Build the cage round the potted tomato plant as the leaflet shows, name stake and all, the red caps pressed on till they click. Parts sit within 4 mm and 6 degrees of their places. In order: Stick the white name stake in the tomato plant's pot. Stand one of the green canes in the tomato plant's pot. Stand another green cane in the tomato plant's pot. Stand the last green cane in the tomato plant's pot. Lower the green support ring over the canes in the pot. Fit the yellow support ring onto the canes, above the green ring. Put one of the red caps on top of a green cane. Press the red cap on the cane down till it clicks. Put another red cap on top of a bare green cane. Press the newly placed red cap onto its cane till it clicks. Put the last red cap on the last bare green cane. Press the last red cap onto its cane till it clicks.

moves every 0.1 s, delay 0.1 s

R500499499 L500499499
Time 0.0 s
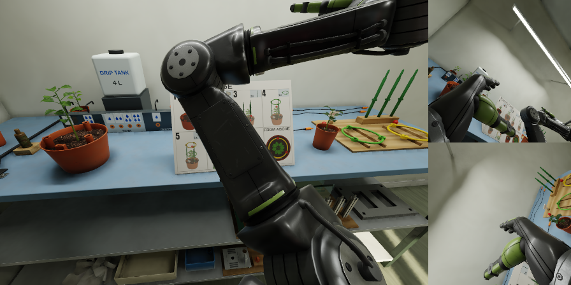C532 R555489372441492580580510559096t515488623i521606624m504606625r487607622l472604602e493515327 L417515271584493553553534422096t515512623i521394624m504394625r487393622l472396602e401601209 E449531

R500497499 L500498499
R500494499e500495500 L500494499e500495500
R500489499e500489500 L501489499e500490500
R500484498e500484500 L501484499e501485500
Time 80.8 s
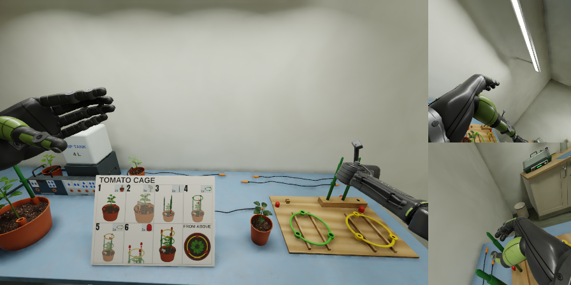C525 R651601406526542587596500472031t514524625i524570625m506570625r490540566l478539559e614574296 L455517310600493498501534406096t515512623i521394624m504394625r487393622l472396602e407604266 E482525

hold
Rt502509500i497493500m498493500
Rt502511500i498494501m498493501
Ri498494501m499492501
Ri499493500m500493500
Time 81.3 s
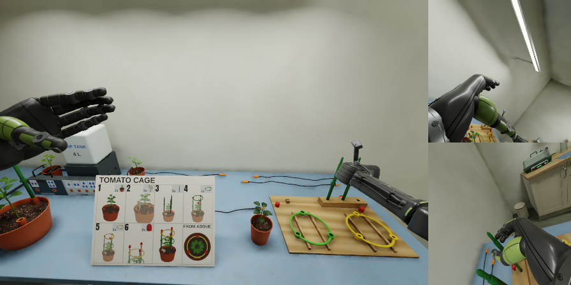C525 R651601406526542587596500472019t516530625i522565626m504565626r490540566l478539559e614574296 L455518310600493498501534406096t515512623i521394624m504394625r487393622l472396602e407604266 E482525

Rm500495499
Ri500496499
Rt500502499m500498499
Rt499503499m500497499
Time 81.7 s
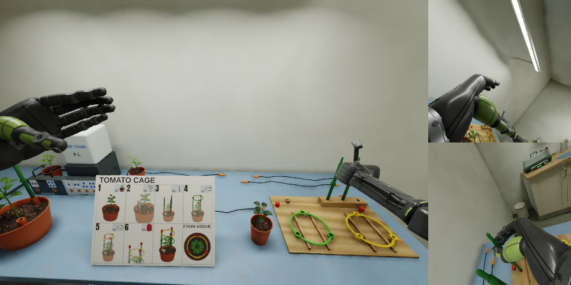C525 R651601406526542587596500472010t516534625i521559626m504559626r490540566l478539559e614574296 L455517310600493498501534406096t515512623i521394624m504394625r487393622l472396602e407604266 E482525

Rt499504499
Rt499504499m500496498
Rt499505499
hold
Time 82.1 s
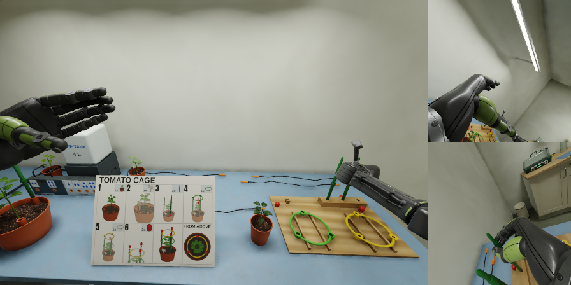C525 R651601406526542587596500472009t516535625i521559626m504559625r490540566l478539559e614574296 L455517310600493498501534406096t515512623i521394624m504394625r487393622l472396602e407604266 E482525

hold
R499495499
R499490498
R499483498
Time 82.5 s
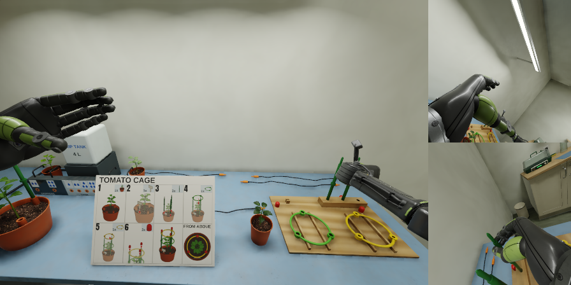C525 R651601406526542587596500472008t516535625i521559626m504558625r490540566l478539559e614574296 L455517310600493498501534406096t515512623i521394624m504394625r487393622l472396602e407604266 E482525

R498478497500499500500
R493474493500497500500
R488472487500495500500
R479472481500492500500
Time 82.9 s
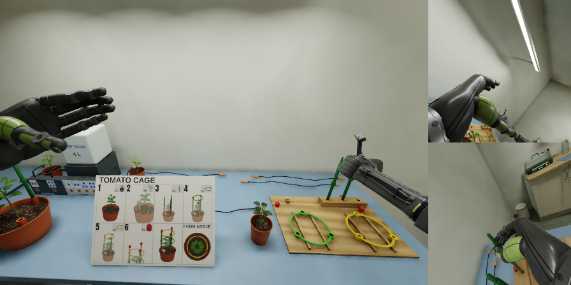C525 R650593405524542587596500473008t516535625i521559626m504558625r490540566l478539559e616571294 L455517310600493498501534406096t515512623i521394624m504394625r487393622l472396602e407604266 E482525

R472472476500489500500
R467473475500488500500
R465475476500488500500
R464476478500488500500
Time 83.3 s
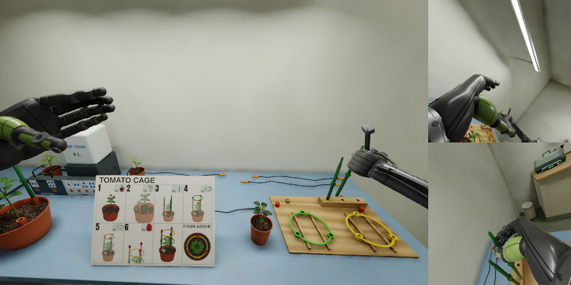C525 R639582396512542590599500487008t516536625i521559626m504558625r490540566l478539559e624564282 L455517310600493498501534406096t515512623i521394624m504394625r487393622l472396602e407604266 E482525

R463476479500489500500
R461477480500489500500
R460477481500489500500
R458477482500489500500
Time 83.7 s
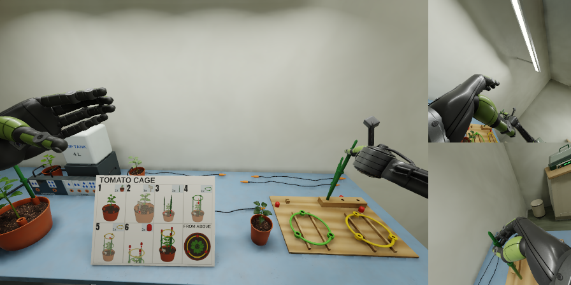C525 R622572387497543590600500504008t516536625i521559626m504558625r490540566l478539559e627557273 L455518310600493498501534406096t515512623i521394624m504394625r487393622l472396602e407604266 E482525

R456477482500489500500
R455477483500489500500
R455478484500489500500
R455480485500489500500
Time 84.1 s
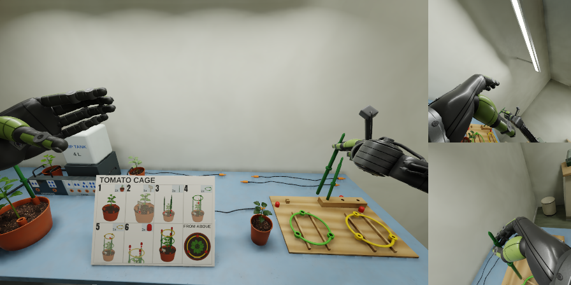C525 R603563380483543589598500519008t516536625i521559626m504558625r490540566l478539559e628555270 L455518310600493498501534406096t515512623i521394624m504394625r487393622l472396602e407604266 E482525

R455481486500490500500
R456482487500490500500
R456483488501490500500
R456484489501491500500
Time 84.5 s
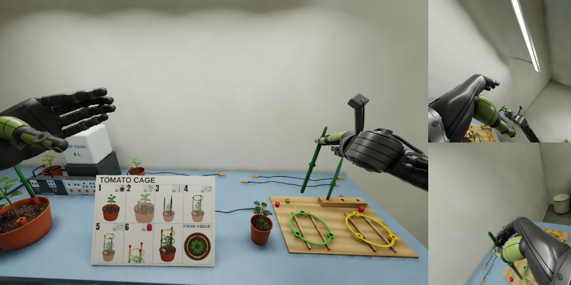C525 R584555374469543585594500534008t516536625i521559626m504558625r490540566l478539559e627557275 L455518310600493498501534406096t515512623i521394624m504394625r487393622l472396602e407604266 E482525

R455484489500491500500
R454486489500491500500e485508531 Le500500500
R453486489500491500500e482505533
R453486490500491500500
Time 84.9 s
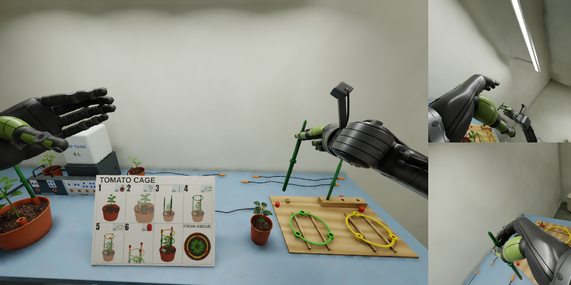C525 R564549370458543580589500546008t516536625i521559626m504558625r490540566l478539559e622562287 L455518310600493498501534406096t515512623i521394624m504394625r487393622l472396602e407604266 E482525

R452488490500491500500
R452489490500491500500
R451489491500491500500e470500534
R451491491500491500500e468496531
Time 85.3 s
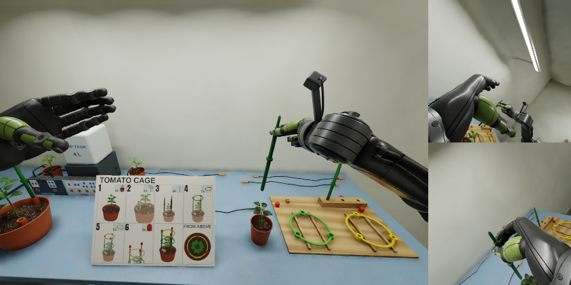C525 R544544365448543574582500558008t516536625i521559626m504558625r490540566l478539559e611564302 L455518310600493498501534406096t515512623i521394624m504394625r487393622l472396602e407604266 E482525

R450491491501491500500
R450493492501491500500
R449494492500490500500
R449495492500490500500
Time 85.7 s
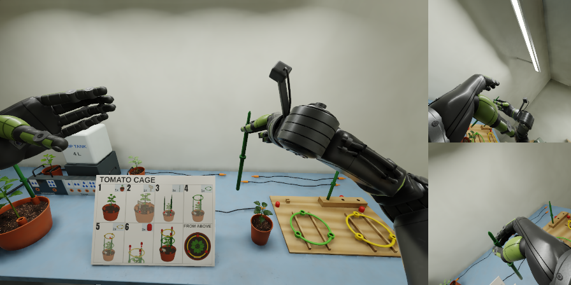C525 R522541362439543567573500568008t516536625i521559626m504558625r490540566l478539559e596562315 L455517310600493498501534406096t515512623i521394624m504394625r487393622l472396602e407603266 E482525

R449496493500491501500e464495519 L500499498
R448498493500491501500e462495516
R449499493500491500500e461498514
R449500493500491500500e461498510
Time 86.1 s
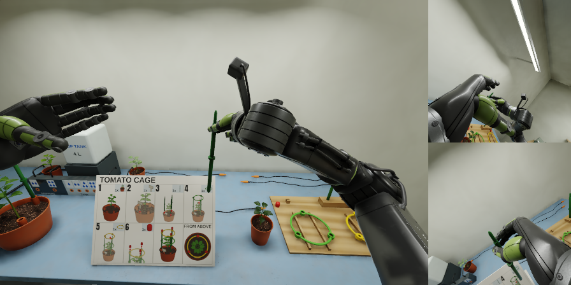C525 R499540359430543557563500577008t516536625i521559626m504558625r490540566l478539559e579560323 L455517310600493498501534406096t515512623i521394624m504394625r487393622l472396602e407603266 E482525

R448501494501491500500e464499509
R448504494501491500500e463501507
R448505494500491501500e463502505
R449507495500491501500e465503503
